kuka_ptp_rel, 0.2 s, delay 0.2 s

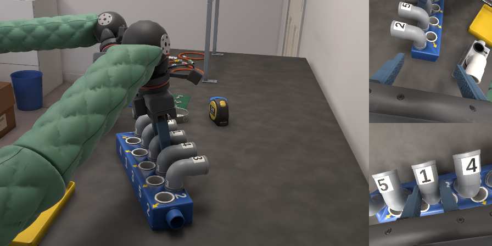R joints 66 71 -50 95 -104 101 -133, 762 -643 80, 15 -9 -99, -48 -87 0, 30. L joints 88 -13 -77 45 124 -76 113, 823 -446 113, -39 -66 -65, -86 51 0, 90. Torso joints 451. Camera 189 -1194 461, 70 60 -39, 66 -75 4

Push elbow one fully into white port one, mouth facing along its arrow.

R: GRIP(0.4)
L: PTP_REL {A1 -3.55, A2 -1.24, A3 1.68, A4 -1.25, A5 2.30, A6 2.50, A7 -2.81}
